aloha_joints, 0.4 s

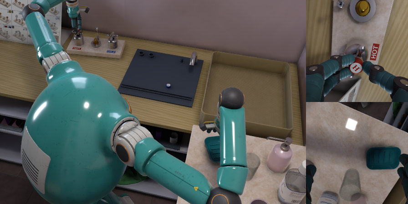R joints 10 94 42 127 -67 111 166, 303 -383 254, 0 1 -100, 50 87 0, 126, tips 0 -75 146, 12 74 147, -12 74 147. L joints 26 102 -18 62 -73 83 -157, 379 697 130, 0 -1 -100, -68 -73 0, 12, tips 0 16 145, 12 -11 145, -12 -15 146. Torso joints 425. Base. Camera -314 -738 1187, 45 51 -73, 76 -65 1
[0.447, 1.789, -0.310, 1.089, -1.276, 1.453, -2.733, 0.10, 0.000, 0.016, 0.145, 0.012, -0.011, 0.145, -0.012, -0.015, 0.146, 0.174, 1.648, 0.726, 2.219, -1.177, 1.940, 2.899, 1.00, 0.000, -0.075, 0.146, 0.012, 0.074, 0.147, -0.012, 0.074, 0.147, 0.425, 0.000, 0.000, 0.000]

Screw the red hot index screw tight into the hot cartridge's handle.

[0.446, 1.795, -0.311, 1.090, -1.271, 1.454, -2.683, 0.13, 0.000, 0.019, 0.145, 0.012, -0.014, 0.146, -0.012, -0.018, 0.146, 0.174, 1.647, 0.727, 2.219, -1.177, 1.941, 2.899, 1.00, 0.000, -0.075, 0.146, 0.012, 0.074, 0.147, -0.012, 0.074, 0.147, 0.425, 0.000, 0.000, 0.000]
